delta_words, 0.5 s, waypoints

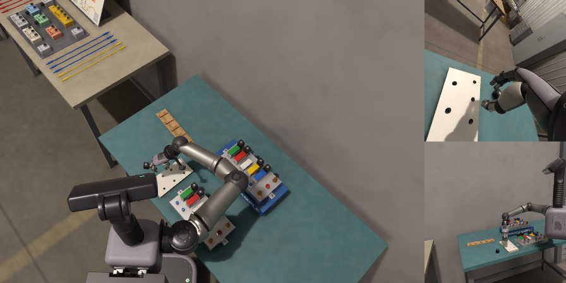R -184 1377 669, 0 100 -2, -99 -1 -15, 34, tips 12 16 104, 20 62 106, 5 62 105, -8 33 55. Base. Camera 2323, 3 86 51, 100 -4 0

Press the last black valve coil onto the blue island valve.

R left 82 down 39 away 57 tipaway 1 cw 11 open 1t500500500i500500500m500500500r500500500 B500500500
